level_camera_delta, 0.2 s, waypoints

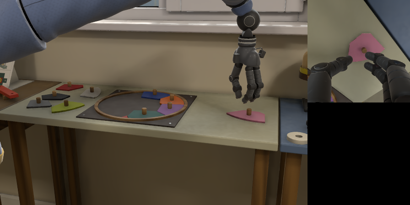R 316 381 1254, 0 100 1, 43 1 -90, 31, tips 0 -28 177, 15 26 178, -15 26 178. Base. Camera 455, -1 31 95, 100 2 0

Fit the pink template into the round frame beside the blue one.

R512505490499498499501t500500500i500500500m500499500 B500500500
